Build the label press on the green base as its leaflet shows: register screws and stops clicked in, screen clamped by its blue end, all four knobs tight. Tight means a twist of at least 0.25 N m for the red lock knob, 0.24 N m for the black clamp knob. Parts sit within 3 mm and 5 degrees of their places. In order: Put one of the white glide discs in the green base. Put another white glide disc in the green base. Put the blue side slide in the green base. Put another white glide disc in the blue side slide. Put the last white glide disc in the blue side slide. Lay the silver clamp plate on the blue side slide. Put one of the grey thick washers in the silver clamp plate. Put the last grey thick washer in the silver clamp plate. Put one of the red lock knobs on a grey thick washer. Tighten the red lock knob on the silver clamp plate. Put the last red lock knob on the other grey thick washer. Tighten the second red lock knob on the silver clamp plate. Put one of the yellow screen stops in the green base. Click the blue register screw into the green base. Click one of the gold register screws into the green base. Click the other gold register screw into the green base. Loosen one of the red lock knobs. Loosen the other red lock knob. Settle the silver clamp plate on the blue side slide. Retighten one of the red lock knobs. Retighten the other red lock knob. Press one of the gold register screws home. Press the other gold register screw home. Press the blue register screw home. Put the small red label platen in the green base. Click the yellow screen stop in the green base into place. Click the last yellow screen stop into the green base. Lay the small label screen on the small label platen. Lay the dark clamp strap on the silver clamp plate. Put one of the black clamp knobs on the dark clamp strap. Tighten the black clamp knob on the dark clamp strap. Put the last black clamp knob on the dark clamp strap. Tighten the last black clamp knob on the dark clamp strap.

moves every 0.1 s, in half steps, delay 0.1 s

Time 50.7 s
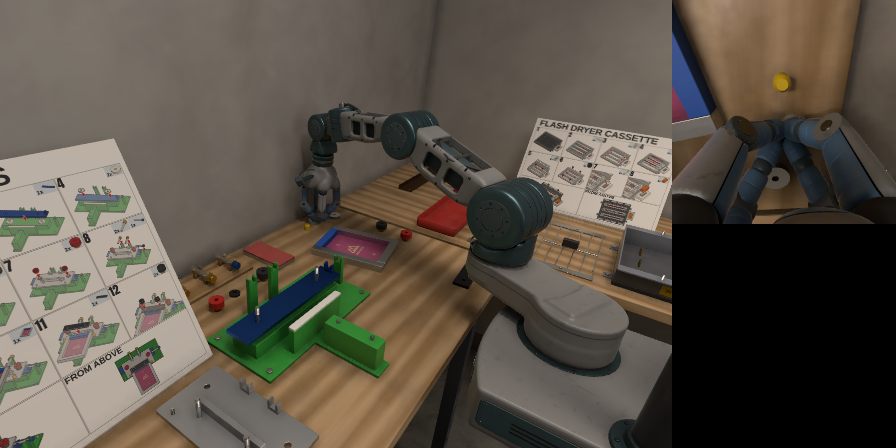C526 R492631529496600503483496598003t500491659i511500659m500512658r485500657e541555472

R499502502t500508496i492500496m500493496r506500498
Rt500512493i486500491m500487492r512500494
Rt500514492i481500488m500483489r516500492
hold
Rt500514493
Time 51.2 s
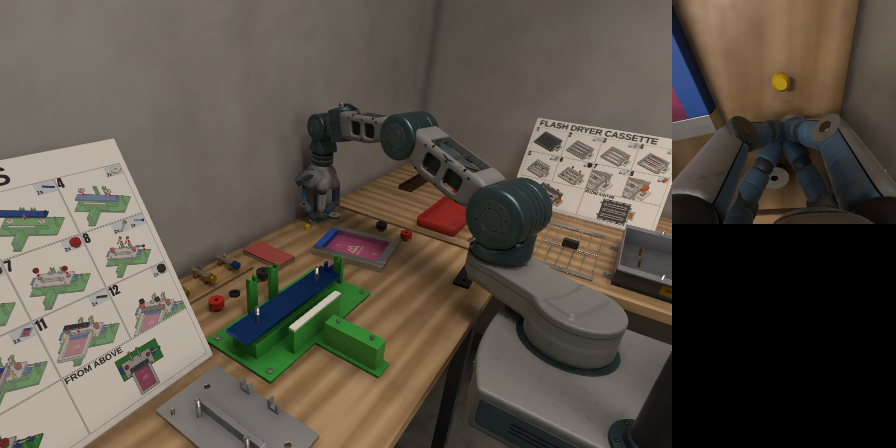C526 R492631529496600503483496599000t500492659i510500659m500509658r488500656e540555472

hold
Rt500506495i490500493m500492494r506500495
Rt500488499i507500497m500509498r492500499
Rt500476501i520500499m500521500r481500501
Rt500483499i520500500m500521501r481500502
Rt500487499i515500501
hold
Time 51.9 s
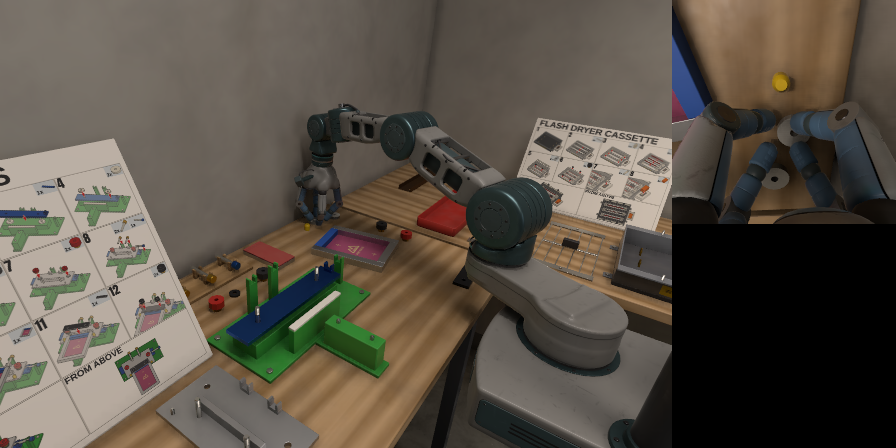C526 R492631529496600503483496599034t500473658i525500657m500526657r474500657e540556472

Rm500503500
hold
hold
R501484498
R501468498
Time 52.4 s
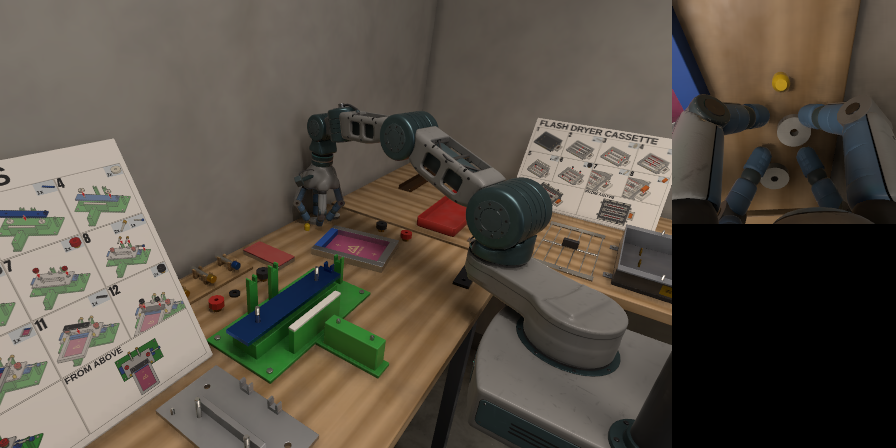C526 R492631529496600503483496599046t500468657i532500658m500533657r468500658e540556472

R501462498
R500466500
R500480500
hold
R501500498
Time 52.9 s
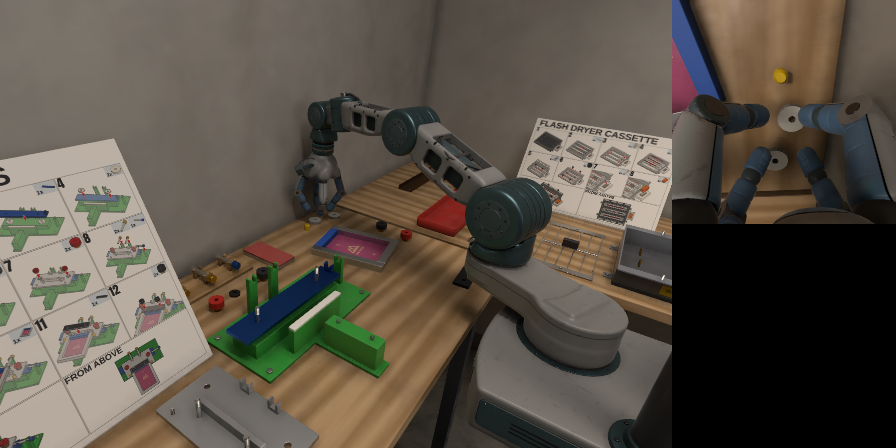C526 R492623529496600503483496598046t500468657i532500658m500533657r468500658e541553471

hold
hold
hold
R499502502
hold
hold
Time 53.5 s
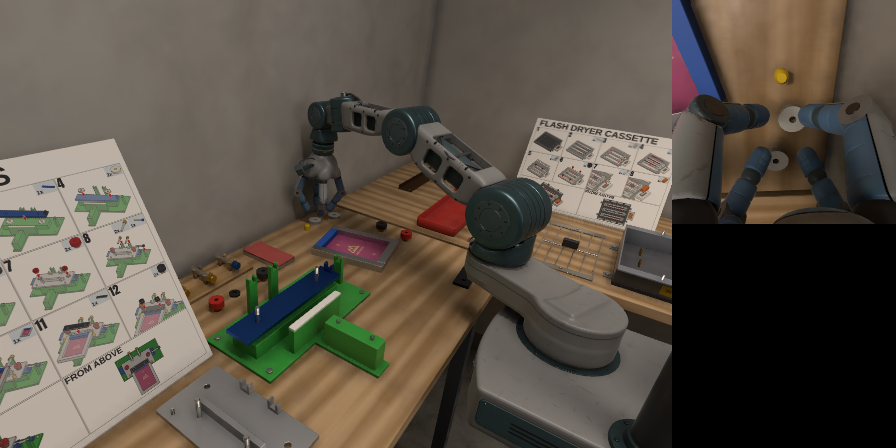C526 R492623529496600503483496599046t500468657i532500658m500533657r468500658e541553471

hold
R495488504504500505500i499500500r501500500
R491480511508500510500t500503499i494500498m500495498r506500498
R493494510509500513500t500503500i497500500m500497500r503500500
R497516505507500512500t500503499i495500498m500495498r505500498
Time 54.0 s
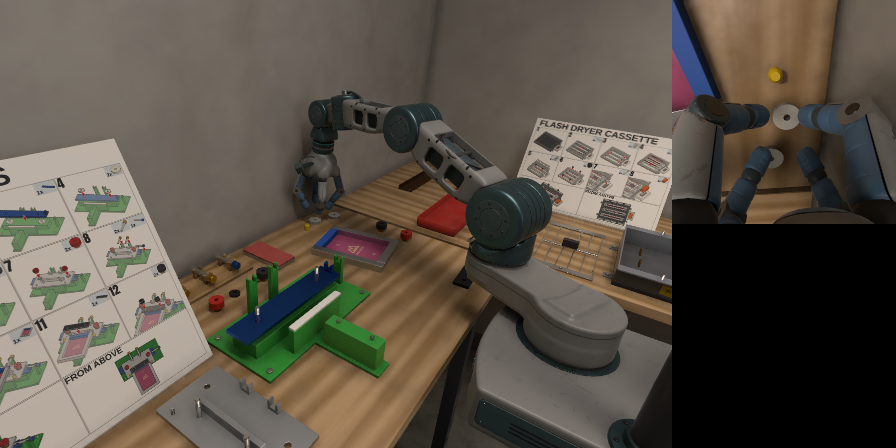C526 R491621530493600506483493598045t500468657i531500657m500532657r469500657e542550471

R499518502505500508500t500501501i501500501m500500501r499500501
Rt500502500i496500499m500496499r505500499
Rt500498501i502500501m500502501r498500501
Rt500499500m500501501
R499502502
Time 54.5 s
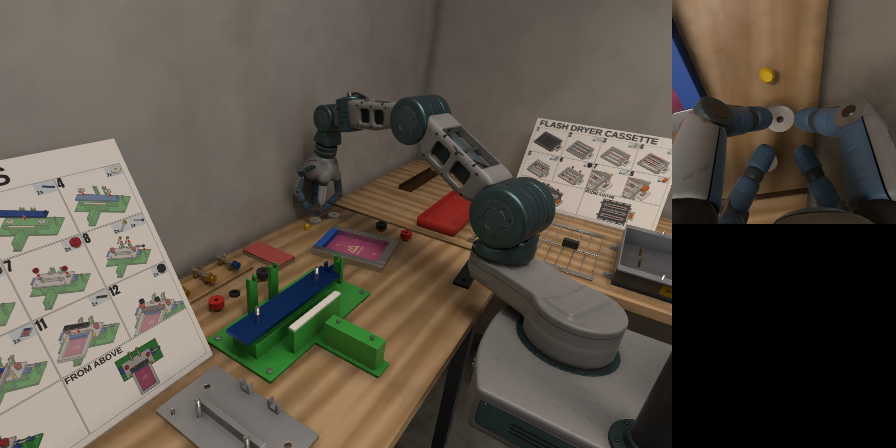C526 R490624531487599509484489598038t500471657i527500657m500528656r473500657e545546471

R499514502
R500526500
R502530501
R502528501
R502522501
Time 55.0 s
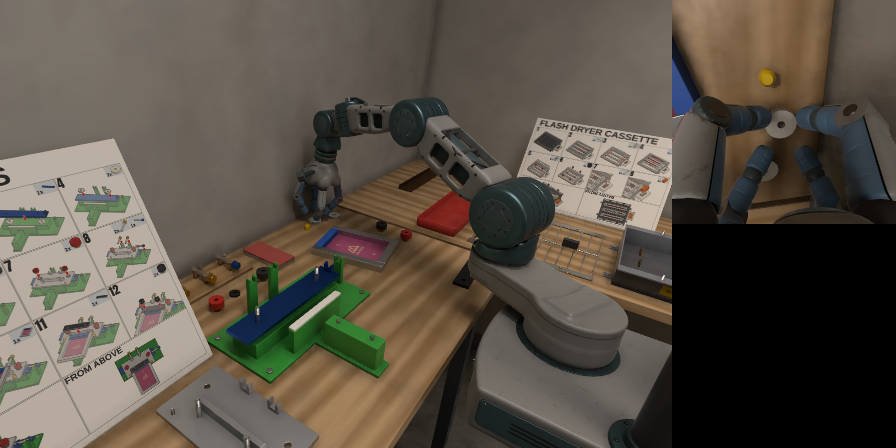C526 R490628531487599509484489598040t500470657i529500657m500529657r471500657e544548471

R500516500
R500510500
R500506500
hold
hold
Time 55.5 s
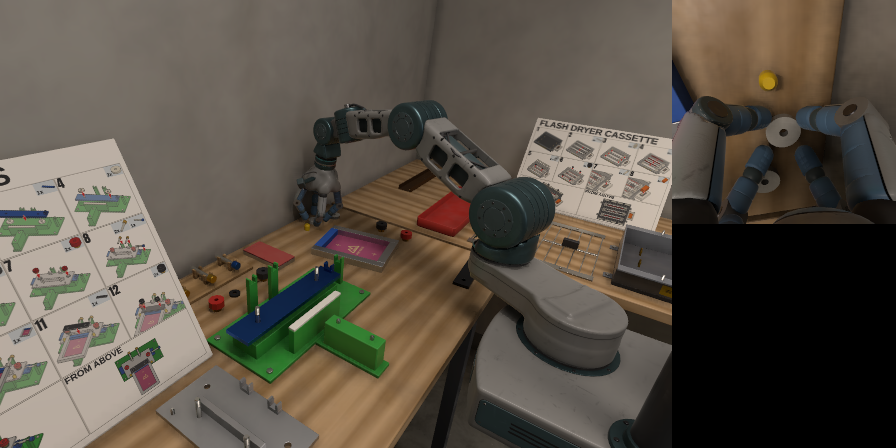C526 R491632531487599509484489598040t500470657i529500657m500529657r471500657e544550472

Rt500504500i495500500m500495500r505500500
hold
Rt500504500i495500500m500495500
Rt500504500i495500500m500495500r505500500
Rt500504500i495500500m500495500
Rt500504500i495500500m500495500r505500500
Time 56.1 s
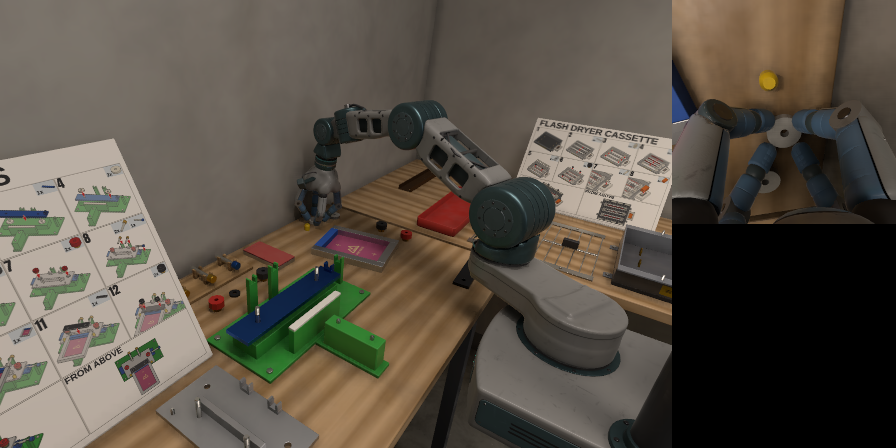C526 R491632531487599509484489598030t500475657i524500657m500524658r476500657e544550472

Rt500504500i495500500m500495500r505500500
Rt500499500i495500500m500495500r499500500
Ri495500500m500495500r499500500
Rt500502500i498500499m500498499r503500499
Rt500506498i493500496m500493496r510500496
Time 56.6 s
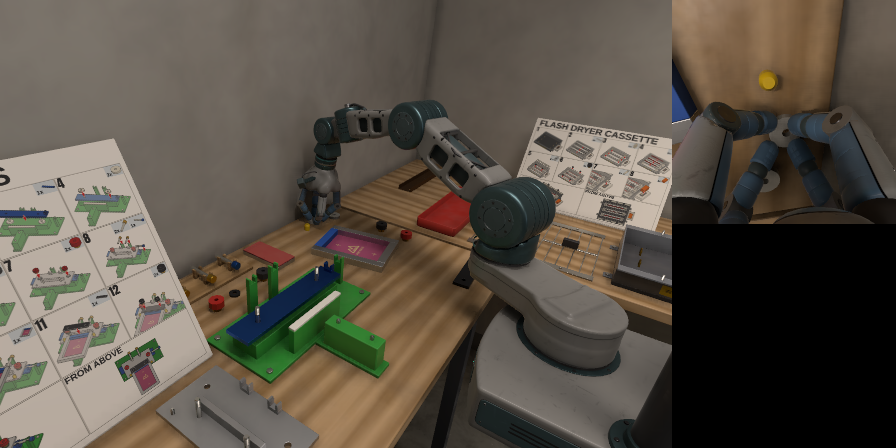C526 R491632531487599509484489598022t500477657i518500658m500518658r478500658e544549472

Rt500510496i488500493m500488493r515500493
Rt500510495i484500492m500484492r517500492
Ri485500492m500485492
hold
Rr512500494
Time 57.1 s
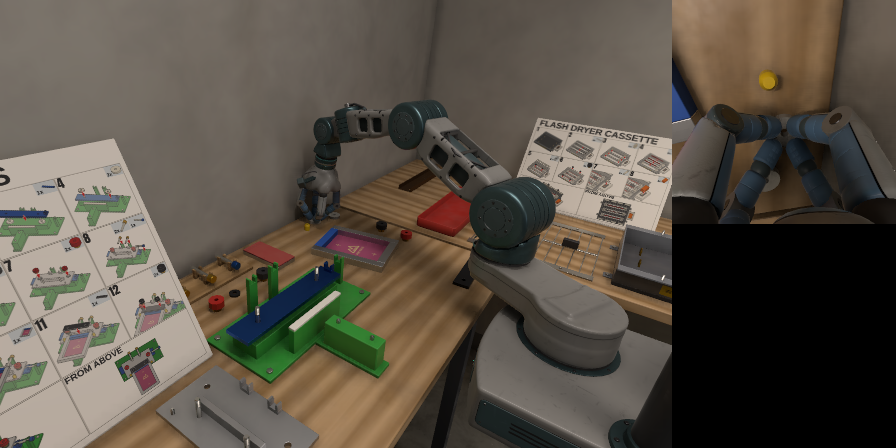C526 R491632531487599509484489598014t500483655i517500657m500517657r484500656e544549472

hold
R499502497
R500488486
R500472471
R502462442t500502499i491500495m500493496r508500496
R504462412m500501501
R504464391498500499500t500502499i490500495r509500496
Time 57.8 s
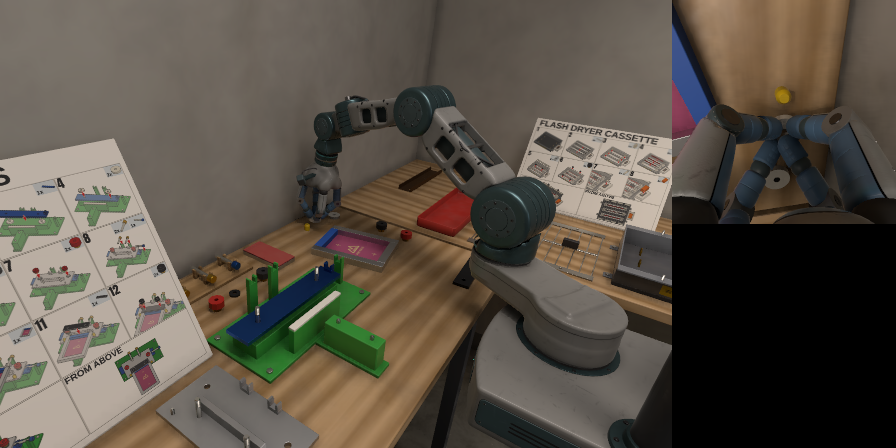C526 R491626522487599509484488598002t500484655i516500657m500505651r483500656e546541467

R503464381t500503499i488500494m500499500r511500495
R503468378498502496500t500504498i487500493m500497498r512500494e526440431
R504468376t500505498i486500493r513500494
R504470379497502498500
R504472376497502498500
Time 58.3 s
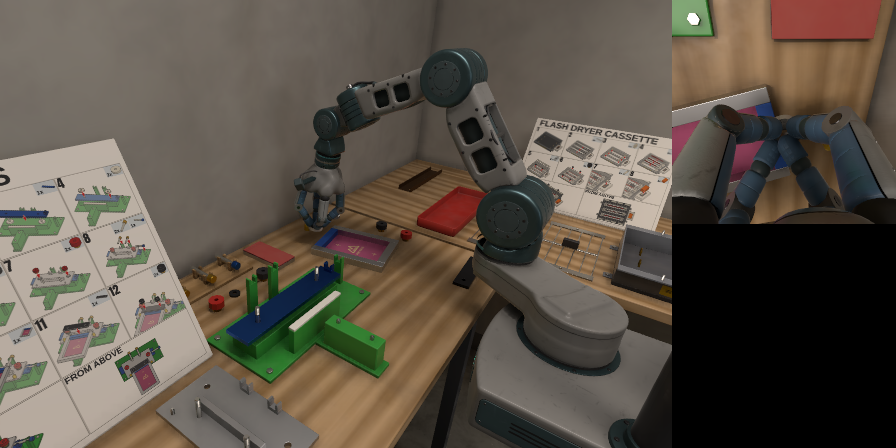C526 R493617490488599509485489598001t500484655i516500657m500505651r483500656e552523449

R502472375496502495500
R503470378
R501472377
R503472378497500498500
R504472383
